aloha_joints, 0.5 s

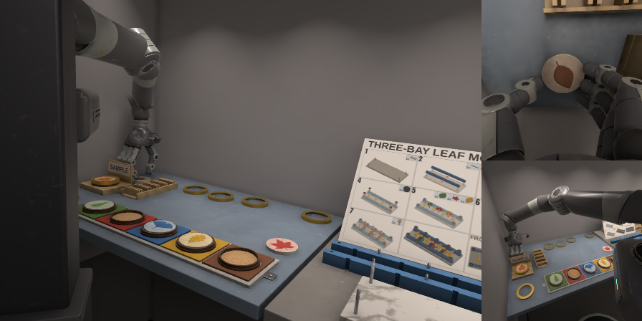R joints 31 87 48 42 -77 79 -148, 777 -196 39, 0 0 -100, -61 79 0, 61, tips 0 -43 176, 30 41 178, 0 41 178, -30 41 178. Torso joints 920. Base. Camera -583 -176 358, 94 -30 -19, -29 -95 7
[0.545, 1.513, 0.845, 0.732, -1.340, 1.372, -2.589, 0.40, 0.000, -0.043, 0.176, 0.030, 0.041, 0.178, 0.000, 0.041, 0.178, -0.030, 0.041, 0.178, 0.920, 0.000, 0.000, 0.000]

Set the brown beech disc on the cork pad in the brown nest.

[0.562, 1.509, 0.841, 0.771, -1.339, 1.345, -2.563, 0.37, 0.000, -0.039, 0.176, 0.030, 0.037, 0.178, 0.000, 0.037, 0.178, -0.030, 0.037, 0.178, 0.920, 0.000, 0.000, 0.000]
